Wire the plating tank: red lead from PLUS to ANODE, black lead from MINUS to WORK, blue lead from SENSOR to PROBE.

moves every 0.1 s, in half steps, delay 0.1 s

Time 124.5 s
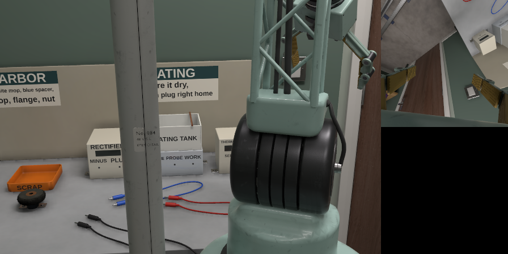C519 R588563530524583551424483563176e539406412

hold
B500497503
B500489511
B500478522
B500466533
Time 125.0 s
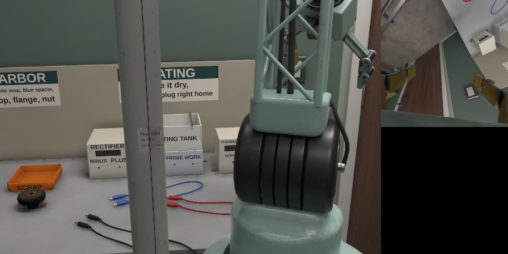C519 R588562531524583551423484562176e540406412

B499455543
B497446551
B494440558
B491436563
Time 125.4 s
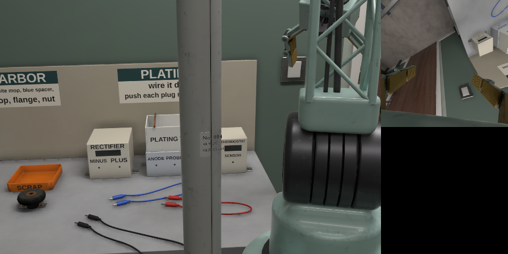C519 R590562537517583554416484552176e555405413

B489433565
B486433565
B483436564
B481441560
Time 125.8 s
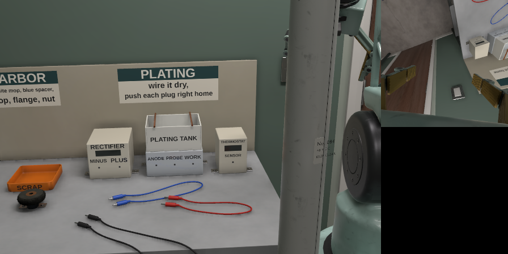C519 R591562542507583556408484535176e579405415

B480448554
B481456547
B484465538
B488476527
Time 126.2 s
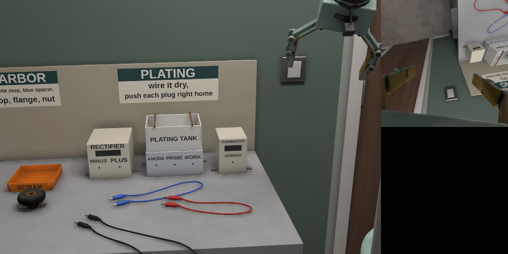C519 R591562543499583556404484521176e600405415

B493486516
hold
hold
hold
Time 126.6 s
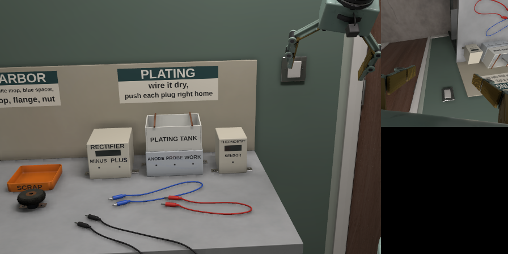C519 R591563542496583556403484517176e607406416

hold
hold
hold
hold
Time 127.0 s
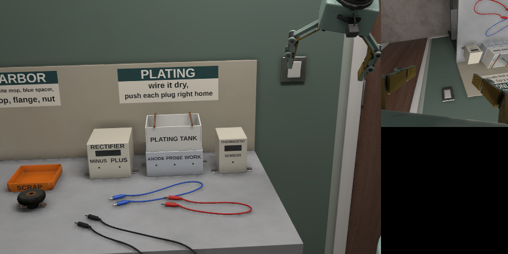C519 R590563542496583556403483517176e606406416

R488500502499506504494
R473502503498514511483
R459502503495522516500
R449504505494526521472
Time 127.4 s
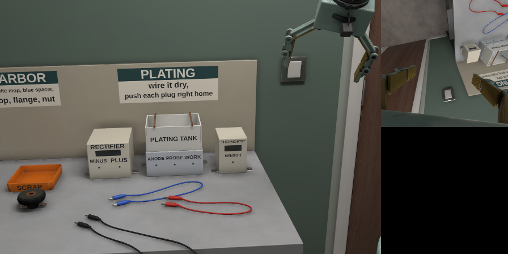C519 R587563543495583555405479523170e606406417

R441504505495530523500
R439508506495530523486
R438508504493530523500
R441508505494532525485
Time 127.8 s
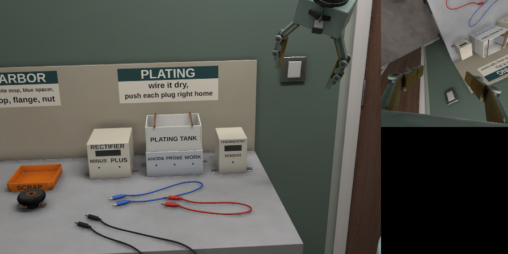C519 R576563544495584553417467544135e604406420

R441508505494532525500
R440510503493532523486
R441508505493530523500
R440508503495532523486
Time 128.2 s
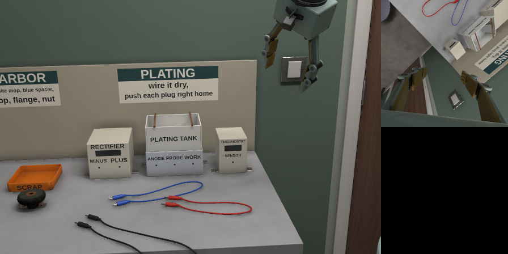C519 R564564545494586551436457564112e600407425

R442508503495532523500
R442508505494532521486
R442508505492532522500
R442508505494532521487
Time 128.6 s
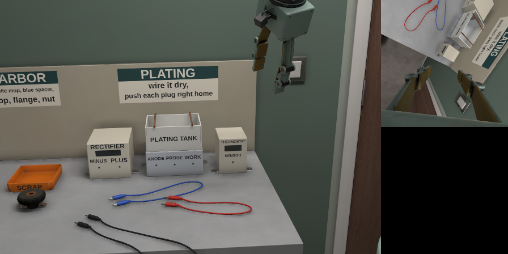C519 R552565546494587549461453579089e595408430

R444506504494534521500
R444506504494534521487
R444508504494534521500
R444508504494532521487
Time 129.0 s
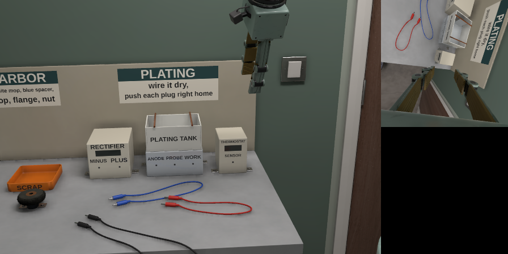C519 R540567547494588547489452587067e590409435

R444506504496534520500
R444508504496534518487
R444508504496534518500
R447508505496534518487
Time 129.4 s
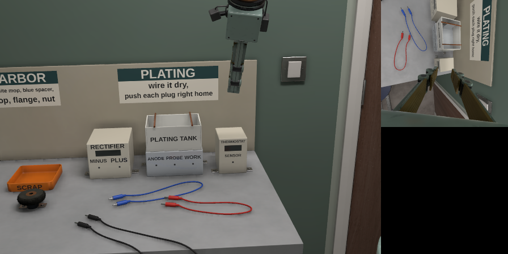C519 R529568548494589546517455588045e584411439

R447508505496534520500
R446508503496534518488
R448506503496534518500
R446506503498536518500
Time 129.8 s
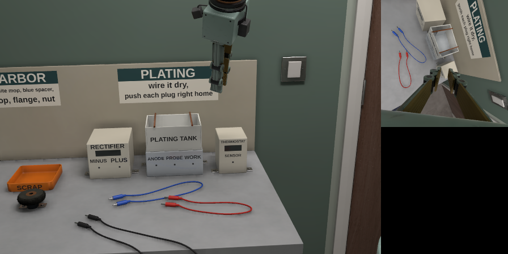C519 R518570549495589545544462581025e577413444

R447506505498536518500
R447508505498534518500
R449508505498534518500
R448508503498536518500
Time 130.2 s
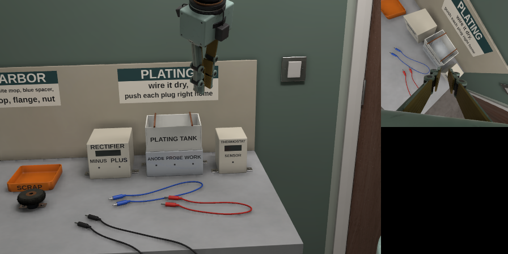C519 R507571550496590544568470567025e570416447

R447506505498536520500
R449508507498536518500
R449506505499534517500
R449508505499534517500
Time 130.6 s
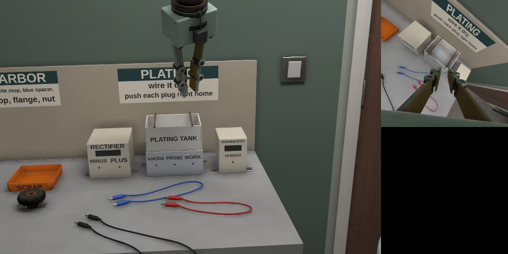C519 R496572551497590543586481546025e562419451

R451506504499536517500
R449504505500536519500
R451504504499534517500
R455504505499530517500
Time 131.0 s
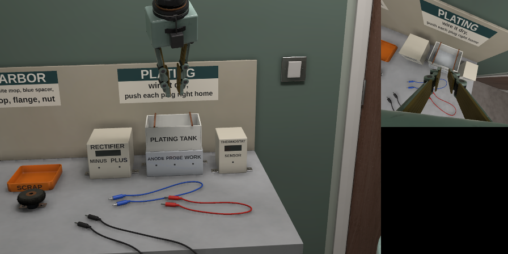C519 R485574552498590544597492522025e555422453

R463506504500524513500
R476502504501518510500
R490502501
R496500501
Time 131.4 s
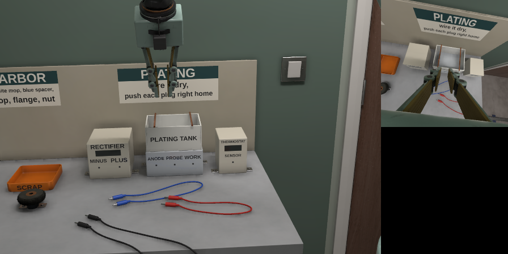C519 R479574553498590544600499505025e550425455

hold
R500500500
hold
R500508500e502508499
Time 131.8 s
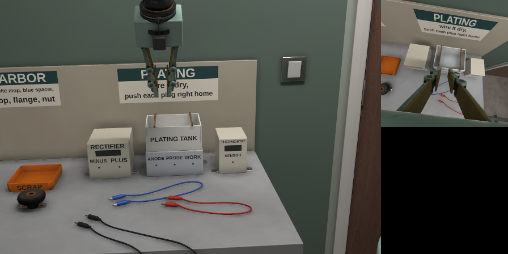C519 R479574553498590544600500506025e550425455

R500520500e500520500
R500536500e500534500
R500548500e499542503
R500556500e495548504
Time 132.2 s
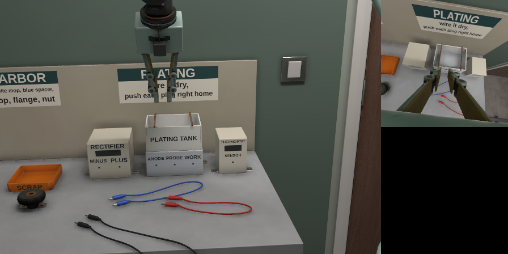C519 R479580553498590544600500506025e550428455

R500550500e499546503
R500544500e500544500
R502542499e502542499
R500544500e500542500
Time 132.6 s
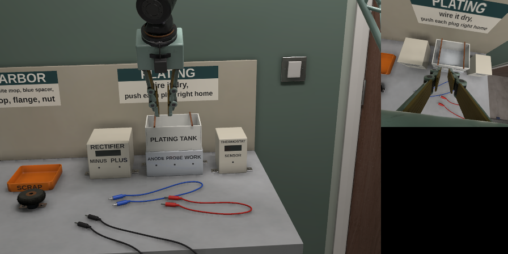C519 R479590553498590544600500506025e549438456

R500540500e502542499
R500540500e502542499
R500540500e502542499
R500542500e500542500
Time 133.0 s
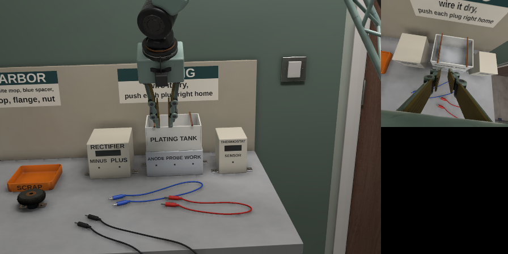C519 R479599553498590544600500506025e549447456

R500538500e502542499
R500532500e505540496
R500516500e505524496
hold
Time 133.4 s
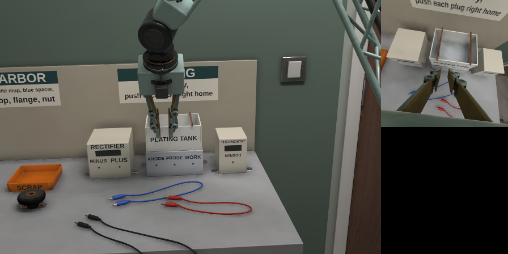C519 R479606553498590544600500506025e550455455

hold
hold
hold
hold
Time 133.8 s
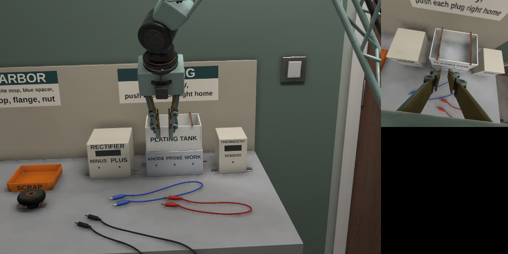C519 R479606553498590544600500506025e550456455

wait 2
R502508489497492499500
R506518475495484497500
R512526460492474496500
R513532451491466497500
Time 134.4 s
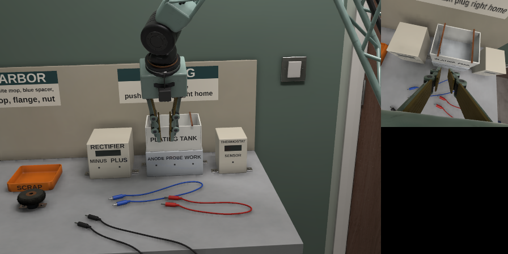C519 R480608550496591542599499513025e551456455

R518536446491462497500
R517538444491462497500
R516538442491460497500
R515538444491460499500
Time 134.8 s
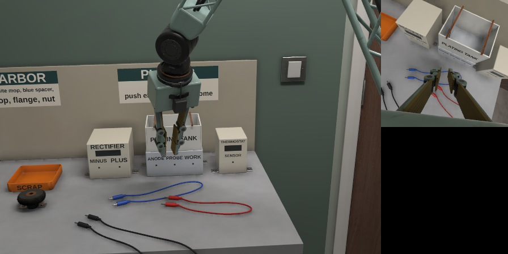C519 R483616539488593535592497539025e554454453

R516536446491462499500
R515534451491466499500
R512528460494472500500
R509520470494480502500
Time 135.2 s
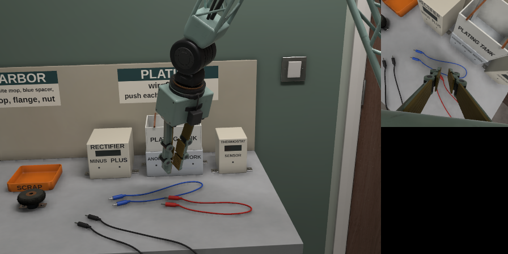C519 R486623528481594527579498562025e557453452

R504512482496488501500
R503506491497492499500
R501502496497496499500
hold
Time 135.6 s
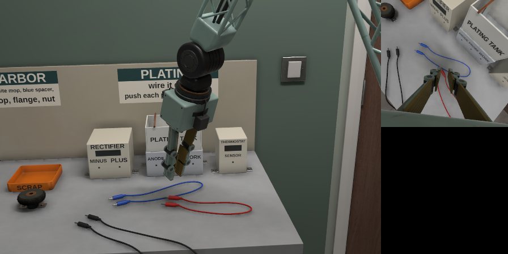C519 R487625524478594524573499568025e558453453

hold
hold
hold
R500506500500492500500
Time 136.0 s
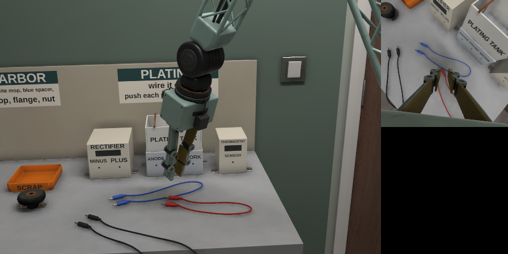C519 R487625524478595524573500568025e558453453

R500512500499484498500
R503518501499476498500
R502520499497470499500
R504522501497466499500
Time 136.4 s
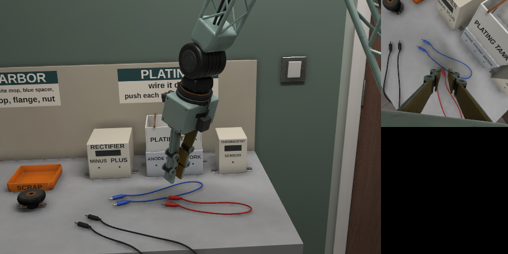C519 R487628524476595520564499577025e557454455

R503524501497464499500
R502524499500464500500
R503524501500464500500
R504522499500464500500
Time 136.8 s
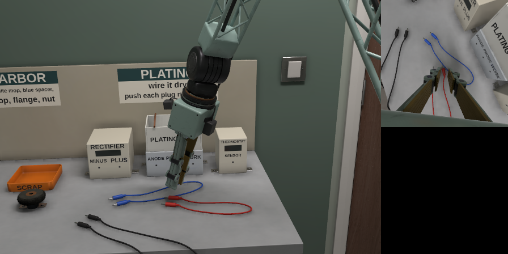C519 R488633524473595513542500591025e557456461

R502520499500468500500
R502520499501474502500
R502528499499480503500
R502532499499488503500
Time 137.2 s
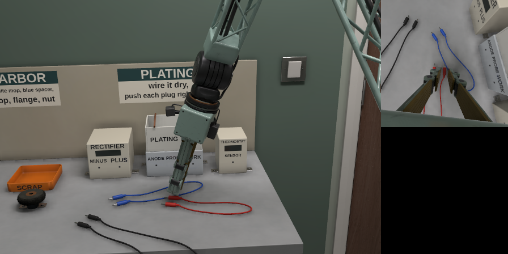C519 R488637524470595507522500597025e556459466

R500530500500494500500
R502522499
R500516500
hold
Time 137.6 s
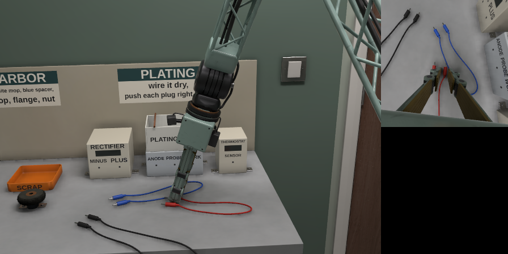C519 R488643524470595505518500598025e553462471

hold
hold
R500506500500502500490
R500506500500502500490
R500506500500500500490
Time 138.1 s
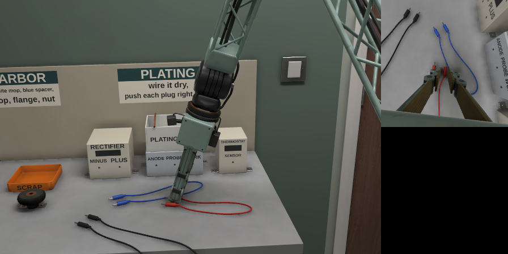C519 R488643524470595506518500598025e553462471

hold
R499504503500500500485
hold
hold
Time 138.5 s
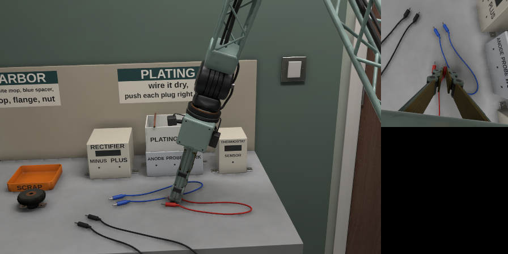C519 R488643524470595506518500598011e553462471

hold
R499500503500502500500
R499486503500510500500
R498470501500518500500
